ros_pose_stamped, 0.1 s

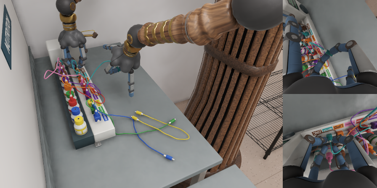R 657 -359 988, 3 5 -100, 91 41 5, 28, tips 0 -24 179, 24 0 179, 0 24 179, -24 0 179. L 522 -153 1018, 6 -59 -81, -99 -10 0, 7, tips 0 12 161, 129 0 171, 0 -14 161, -129 0 171. Base. Camera 861 629 1562, -40 -67 -63, -86 51 1
right_pose: {position: {x: 0.6567, y: -0.3592, z: 0.9878}, orientation: {x: 0.540, y: 0.841, z: 0.029, w: 0.002}}
right_gripper: {position: 0.0283}
right_thumb: {thumb_x: 0.0000, thumb_y: -0.0239, thumb_z: 0.1788}
right_index: {index_x: 0.0244, index_y: 0.0000, index_z: 0.1789}
right_middle: {middle_x: -0.0001, middle_y: 0.0239, middle_z: 0.1790}
right_ring: {ring_x: -0.0239, ring_y: 0.0000, ring_z: 0.1789}
left_pose: {position: {x: 0.5217, y: -0.1528, z: 1.0180}, orientation: {x: 0.706, y: -0.636, z: 0.230, w: 0.211}}
left_gripper: {position: 0.0067}
left_thumb: {thumb_x: 0.0000, thumb_y: 0.0125, thumb_z: 0.1609}
left_index: {index_x: 0.1290, index_y: 0.0001, index_z: 0.1711}
left_middle: {middle_x: 0.0000, middle_y: -0.0138, middle_z: 0.1609}
left_ring: {ring_x: -0.1291, ring_y: 0.0003, ring_z: 0.1711}
base: {forward: 0.0000, left: 0.0000, turn_left: 0.000}

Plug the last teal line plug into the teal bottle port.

right_pose: {position: {x: 0.6529, y: -0.3590, z: 0.9985}, orientation: {x: 0.540, y: 0.841, z: 0.038, w: -0.004}}
right_gripper: {position: 0.0278}
right_thumb: {thumb_x: 0.0000, thumb_y: -0.0233, thumb_z: 0.1789}
right_index: {index_x: 0.0238, index_y: 0.0000, index_z: 0.1788}
right_middle: {middle_x: -0.0002, middle_y: 0.0236, middle_z: 0.1789}
right_ring: {ring_x: -0.0238, ring_y: 0.0001, ring_z: 0.1793}
left_pose: {position: {x: 0.5262, y: -0.1497, z: 1.0359}, orientation: {x: 0.664, y: -0.654, z: 0.256, w: 0.255}}
left_gripper: {position: 0.0000}
left_thumb: {thumb_x: 0.0010, thumb_y: -0.0034, thumb_z: 0.1476}
left_index: {index_x: 0.1288, index_y: 0.0001, index_z: 0.1714}
left_middle: {middle_x: -0.0024, middle_y: 0.0114, middle_z: 0.1397}
left_ring: {ring_x: -0.1289, ring_y: 0.0002, ring_z: 0.1713}
base: {forward: 0.0001, left: 0.0000, turn_left: 0.000}
